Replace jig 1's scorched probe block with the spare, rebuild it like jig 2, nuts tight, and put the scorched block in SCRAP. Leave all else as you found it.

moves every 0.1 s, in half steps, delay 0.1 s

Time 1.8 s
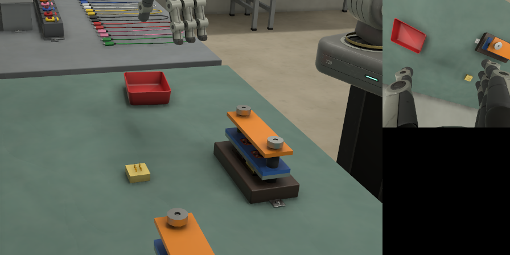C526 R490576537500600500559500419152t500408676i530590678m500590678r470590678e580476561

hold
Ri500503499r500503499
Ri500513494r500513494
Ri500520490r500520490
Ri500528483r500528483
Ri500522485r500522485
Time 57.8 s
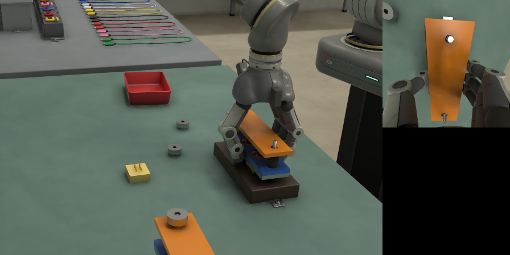C526 R538625486502600501595497531053t500459676i530536678m500535679r470536679e568484546

R500494500t500532489i500483495m500483495r500482495
R500492500501500502500t500533488i500482495m500481495r500481495
Rt500533488i500481495m500481495r500480495
Rt500533489
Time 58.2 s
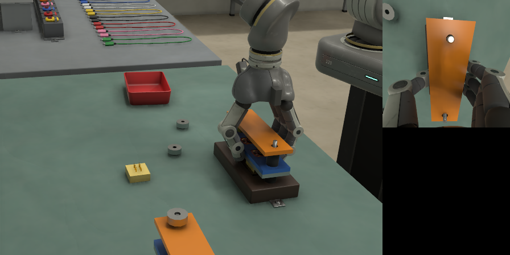C526 R538624486502600501595498531050t500462675i530535678m500535678r470535678e568484546

hold
R500496500
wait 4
R500482500
R500466500
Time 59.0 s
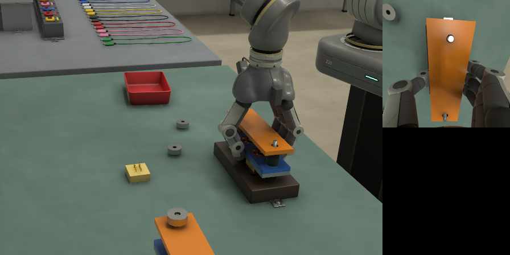C526 R538624486502600502595498531050t500462675i530535678m500535678r470535678e569484546

R500460500
R498462501
R500462500
R500460500
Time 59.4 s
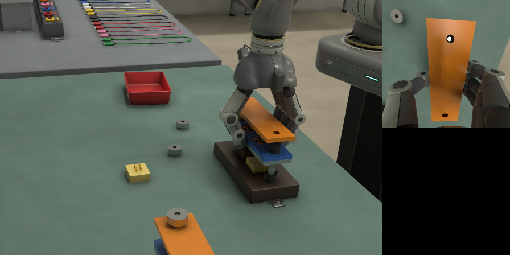C526 R538616486502600502595498531049t500462675i530535678m500535678r470535678e573481549

R500454500
R497450502
R488446511500504500500
R474446523500508500500
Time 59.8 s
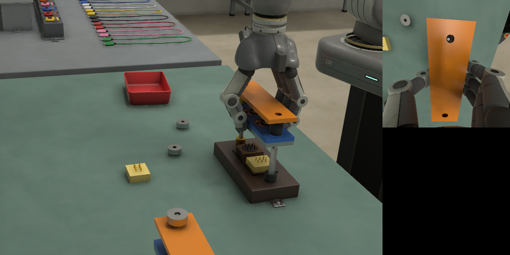C526 R538607486502600501595498531049t500462675i530535678m500535678r470535678e578478552

R459464536502512499500
R447486547502516499500
R445502550502518499500
R445506550500518500500
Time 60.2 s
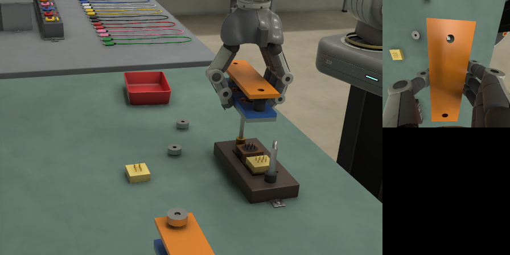C526 R530599493502600501598498522049t500462675i530535678m500535678r470535678e581476556

R445508550500518500500
R442508550500518500500
R444512549500516500500
R448518548503516500500
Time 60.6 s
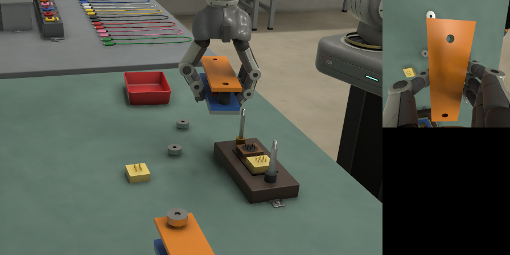C526 R517602504503600501600497508049t500462675i530535678m500535678r470535678e576478559

R450526544503516500500
R454534542500516500500
R459544539500514500500
R466554531501512502500
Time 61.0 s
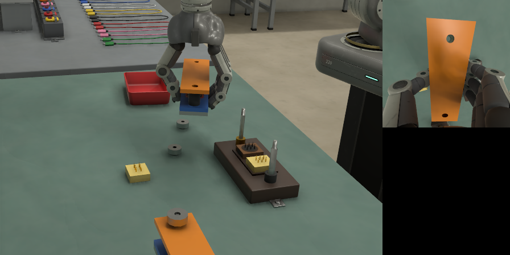C526 R506608515504600501600496496049t500462675i530535678m500535678r470535678e568481561

R476562522501508502500
R484562516501504502500
R490556510
R495548503
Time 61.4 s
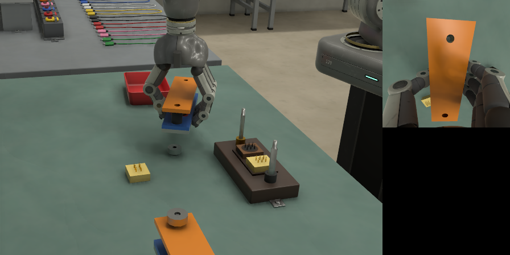C526 R500622520504600501599496489049t500462675i530535678m500535678r470535678e559487561

R500534500
R503522500500502500500
R503514500
R500510500
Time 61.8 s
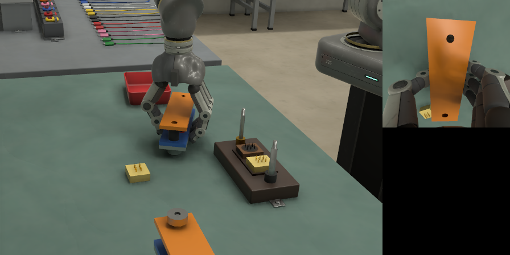C526 R499631521504600501599496488049t500462675i530535678m500535678r470535678e553491559

hold
hold
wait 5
R502502499t500517496i500490498m500490498r500490498
Rt500501500i500499500m500499500r500499500
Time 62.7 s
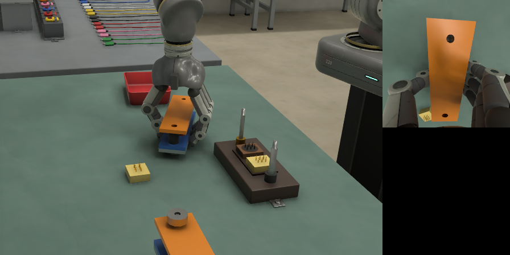C526 R499632521504600501599497488050t500462675i530535678m500535678r470535678e553492559

Rt500499500i500501500m500501500r500501500
R500502500t500498500i500503500m500503500r500503500
Rt500497500i500504500m500504500r500504500
Rt500493500i500509500m500509500r500509500
Rt500491500
Rt500494500
